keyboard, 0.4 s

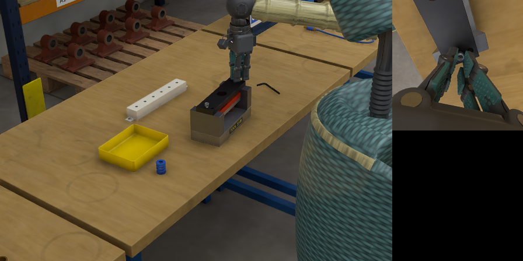R 114 911 1871, 0 100 0, -37 0 93, 12. Base. Camera 1051, -1 51 86, 100 3 0

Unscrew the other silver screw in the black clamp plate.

> a8 r3 w8 q43 x4
